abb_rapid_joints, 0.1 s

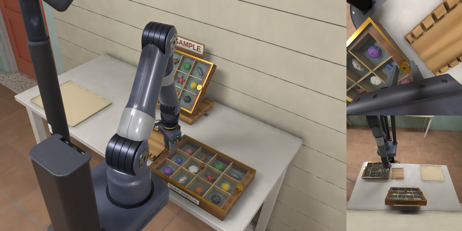R joints -14 44 113 0 23 -145, 384 80 869, 0 0 -100, 35 94 0, 33. Torso joints 575. Base. Camera -450 -535 1840, 64 46 -61, 60 -80 3
MoveAbsJ [-13.9,43.6,113.4,-0.5,22.8,-145.4], vmax, fine, tool0;
g_MoveTo 33.3;
Set_torso [574.6];
Set_base [0.0,0.0,0.0];

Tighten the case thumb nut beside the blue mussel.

MoveAbsJ [-13.8,43.7,113.4,-0.5,22.7,-160.5], vmax, fine, tool0;
g_MoveTo 16.3;
Set_base [0.0,-0.1,0.0];
